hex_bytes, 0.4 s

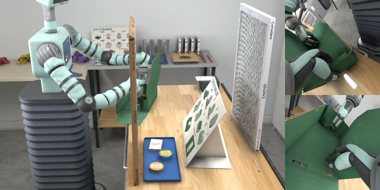R -24 855 1849, 1 100 0, 55 -1 84, 0, tips 17 35 103, 22 46 105, 4 44 102. L -15 835 2047, 10 96 25, 11 -26 96, 31, tips 13 -18 104, 17 -61 105, 4 -63 105. Base. Camera 1821, -1 39 92, 100 2 0

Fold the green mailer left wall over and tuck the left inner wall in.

802804800800800800FFC80080080080080080080080080080081A7EE800800800DEA8027AE7F780183E7F87F783A805800800800
